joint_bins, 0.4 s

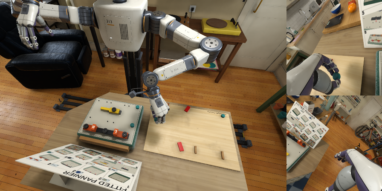R joints 113 69 -67 128 -88 101 -122, 408 -265 450, 0 0 -100, 100 0 0, 96, tips 15 -12 123, 21 106 124, 4 106 125, -13 107 122, -28 104 102. L joints 84 58 -98 114 45 -87 106, 540 308 145, 1 -1 -100, -72 -69 0, 16, tips 15 -31 124, 24 -62 125, 6 -62 124, -10 -42 56, -22 -41 51. Torso joints 786. Base. Camera 889 315 772, -61 -13 -78, -21 98 -1

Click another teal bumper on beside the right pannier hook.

129 127 128 127 129 129 128 255 128 128 128 128 128 128 128 128 128 128 128 128 128 128 128 127 80 131 122 132 107 150 2 128 128 128 128 128 128 128 128 128 128 128 128 128 128 128 126 128 128 128
